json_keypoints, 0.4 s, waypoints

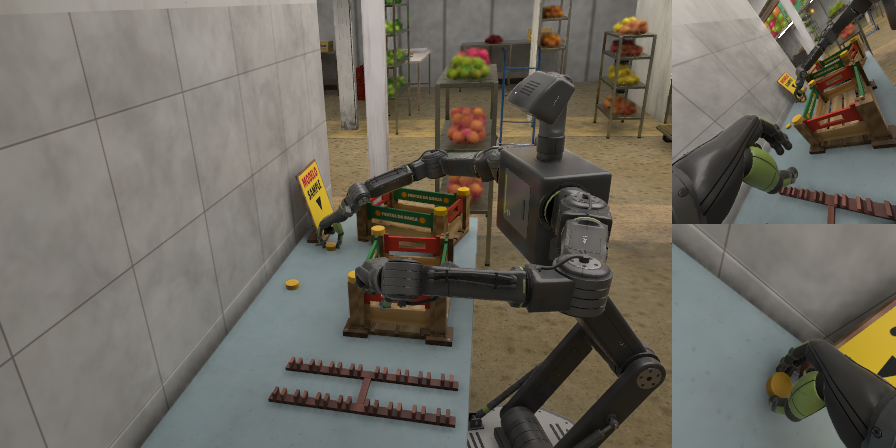R 583 -463 19, 5 -1 -100, 94 -33 5, 34, tips 15 20 124, 24 68 125, 6 71 125, -10 40 65, -21 39 58. L 502 293 238, 7 -40 -91, -18 90 -41, 26, tips 15 -26 125, 24 -67 125, 6 -67 125, -10 -40 66, -21 -39 59. Base. Camera 618 1231 804, -3 -92 -39, -100 7 -7
{"right": {"points": [577.7, -462.4, 139.0, 557.9, -454.5, 17.9, 608.9, -472.2, 20.5], "thumb": [15.2, 20.4, 124.3], "index": [24.2, 68.2, 125.4], "middle": [6.3, 70.7, 125.0], "ring": [-9.9, 40.2, 64.8], "little": [-21.4, 39.4, 58.4]}, "left": {"points": [493.4, 341.1, 347.2, 498.3, 313.6, 228.2, 506.4, 272.3, 247.0], "thumb": [15.3, -26.0, 124.6], "index": [24.1, -66.9, 125.3], "middle": [6.1, -67.4, 125.1], "ring": [-9.7, -40.1, 65.8], "little": [-21.1, -38.8, 59.4]}, "base": [0.0, 0.0, 0.000]}

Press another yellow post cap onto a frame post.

{"right": {"points": [577.5, -460.9, 201.1, 565.1, -455.5, 80.3, 601.4, -468.1, 82.1], "thumb": [18.4, 55.4, 112.7], "index": [21.2, 51.6, 120.2], "middle": [5.4, 52.8, 119.0], "ring": [-9.9, 40.2, 60.8], "little": [-20.6, 39.9, 54.9]}, "left": {"points": [493.5, 341.1, 347.1, 498.3, 313.6, 228.1, 506.5, 272.1, 247.1], "thumb": [15.3, -26.1, 124.6], "index": [24.2, -66.9, 125.2], "middle": [6.2, -67.6, 125.3], "ring": [-9.7, -40.1, 65.7], "little": [-21.4, -39.5, 58.6]}, "base": [0.0, -0.1, 0.000]}
